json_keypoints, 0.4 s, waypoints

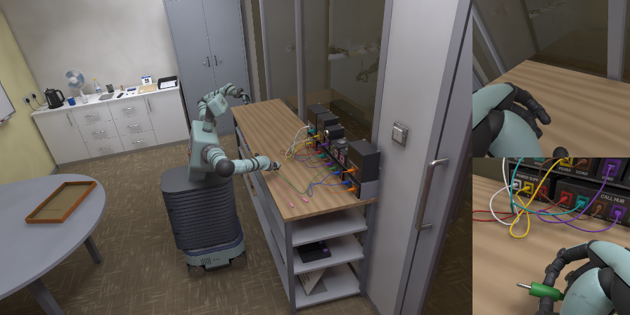R 463 -245 35, -3 58 -81, 100 6 0, 2, tips 14 27 90, 20 45 91, 6 38 53. L 473 400 243, 46 -25 -85, -48 -88 0, 19, tips 14 -17 90, 14 -61 92, 5 -36 62. Base. Camera 110 -1737 1013, 8 87 -49, 98 -17 -13
{"right": {"points": [467.3, -314.4, 132.2, 452.3, -245.2, 34.7, 474.1, -243.9, 34.7], "thumb": [13.7, 27.1, 89.8], "index": [19.8, 45.5, 90.8], "middle": [5.6, 37.7, 53.1]}, "left": {"points": [418.2, 429.8, 345.1, 463.7, 382.7, 242.7, 482.2, 416.8, 242.5], "thumb": [13.6, -17.4, 90.1], "index": [13.7, -61.0, 91.6], "middle": [4.9, -36.5, 62.3]}, "base": [0.0, 0.0, 0.000]}

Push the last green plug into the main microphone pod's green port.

{"right": {"points": [467.6, -319.4, 146.1, 453.3, -250.1, 48.7, 473.5, -248.8, 48.7], "thumb": [17.8, 37.1, 84.8], "index": [17.7, 37.9, 85.8], "middle": [5.6, 37.7, 53.0]}, "left": {"points": [418.4, 429.7, 345.0, 463.9, 382.8, 242.6, 482.3, 416.8, 242.5], "thumb": [13.6, -17.5, 90.1], "index": [13.6, -61.7, 91.6], "middle": [4.9, -36.4, 62.2]}, "base": [0.0, -0.1, 0.000]}
